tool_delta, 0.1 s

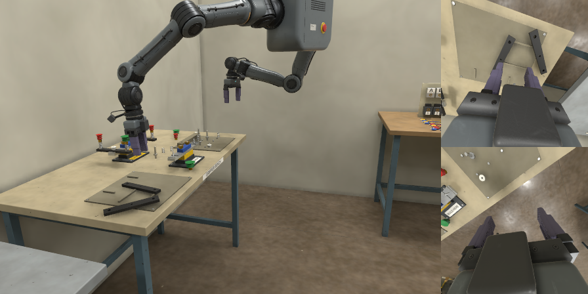R 63 273 1925, 0 100 0, 66 0 75, 94. L -315 352 1202, 8 100 -1, -24 1 -97, 48. Base. Camera 544, -1 28 96, 100 3 0

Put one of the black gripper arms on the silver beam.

R500500500 L500529495501500481500 B500500500
